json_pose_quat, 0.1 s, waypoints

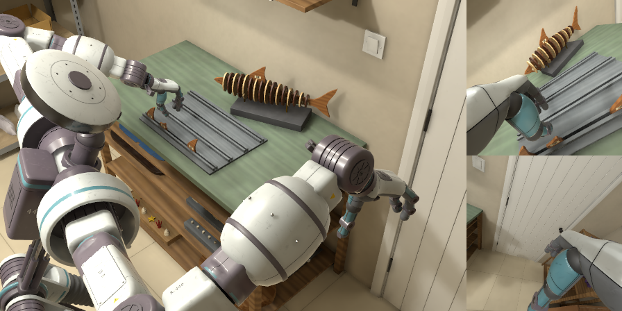R 615 -560 516, 0 0 -100, 100 0 0, 119, tips 21 -14 152, 30 130 154, 6 130 155. L 514 558 109, 6 3 -100, -96 -29 -6, 31, tips 22 -32 153, 30 -83 155, 5 -83 155. Base. Camera 57 -1144 1360, 29 70 -65, 91 -41 -3
{"right": {"position": [0.615, -0.560, 0.516], "rotation": [0.000, -0.707, -0.707, -0.001], "gripper": 0.119, "thumb": [0.021, -0.014, 0.152], "index": [0.030, 0.130, 0.154], "middle": [0.006, 0.130, 0.155]}, "left": {"position": [0.514, 0.558, 0.109], "rotation": [0.029, -0.802, 0.597, -0.014], "gripper": 0.031, "thumb": [0.022, -0.032, 0.153], "index": [0.030, -0.083, 0.155], "middle": [0.005, -0.083, 0.155]}, "base": [0.000, 0.000, 0.000]}

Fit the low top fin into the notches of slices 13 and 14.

{"right": {"rotation": [0.000, -0.707, -0.707, 0.000]}, "left": {"position": [0.478, 0.561, 0.087], "rotation": [0.025, -0.802, 0.597, -0.014], "thumb": [0.021, -0.032, 0.153], "index": [0.030, -0.084, 0.155]}}
